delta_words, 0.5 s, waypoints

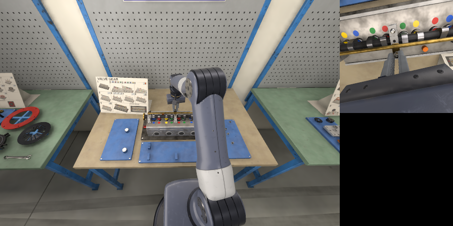R 38 598 573, 0 100 -1, -99 0 -16, 12. Base. Head 0 48. Camera 778, 0 74 67, 100 0 0

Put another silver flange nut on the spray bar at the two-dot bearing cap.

R down 1 away 1 cw 60 tipright 1 close 12 B500500500 E500500
